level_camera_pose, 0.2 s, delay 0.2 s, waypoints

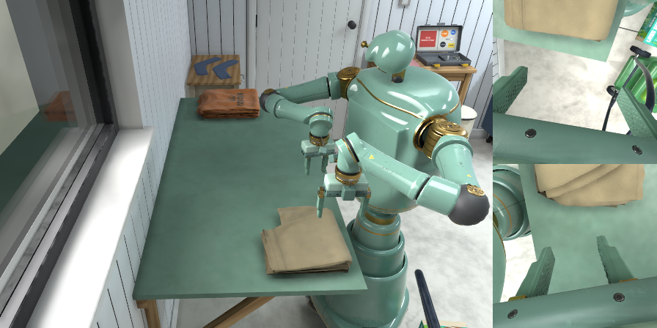R 253 842 1236, 0 100 0, -97 0 -24, 53. L 269 756 895, -1 100 0, 100 1 3, 110. Base. Camera 1039, 0 55 83, 100 0 0
R563711559500600500403500476053 L567689474499600500600501503110 B500500500

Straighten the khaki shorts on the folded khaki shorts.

R569723551500600500403500476030 L567689474498600501600502504110
